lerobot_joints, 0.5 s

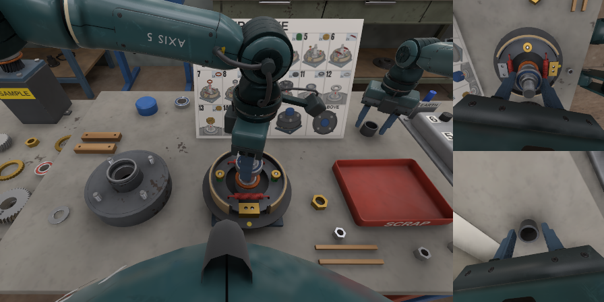R joints 95 41 -119 50 110 -74 35, 583 -415 26, -1 0 -100, -50 -87 0, 53. L joints 108 8 -102 100 -73 78 -17, 371 -43 125, -1 0 -100, -97 26 1, 51. Torso joints 365. Base. Camera 108 0 451, 66 0 -75, 0 -100 0
{"right_j1.pos": 95.1, "right_j2.pos": 41.2, "right_j3.pos": -118.8, "right_j4.pos": 49.8, "right_j5.pos": 110.2, "right_j6.pos": -73.9, "right_j7.pos": 34.6, "right_grip.pos": 48, "left_j1.pos": 107.7, "left_j2.pos": 7.6, "left_j3.pos": -102.2, "left_j4.pos": 99.7, "left_j5.pos": -73.3, "left_j6.pos": 78.1, "left_j7.pos": -16.6, "left_grip.pos": 47, "t1.pos": 365.3, "forward.pos": 0.0, "left.pos": 0.0, "turn_left.pos": 0.0}

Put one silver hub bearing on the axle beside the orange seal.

{"right_j1.pos": 95.1, "right_j2.pos": 41.2, "right_j3.pos": -118.9, "right_j4.pos": 49.8, "right_j5.pos": 110.2, "right_j6.pos": -73.9, "right_j7.pos": 34.7, "right_grip.pos": 48, "left_j1.pos": 104.8, "left_j2.pos": 7.0, "left_j3.pos": -104.8, "left_j4.pos": 100.2, "left_j5.pos": -76.7, "left_j6.pos": 75.3, "left_j7.pos": -15.6, "left_grip.pos": 42, "t1.pos": 365.3, "forward.pos": 0.0, "left.pos": 0.0, "turn_left.pos": 0.0}
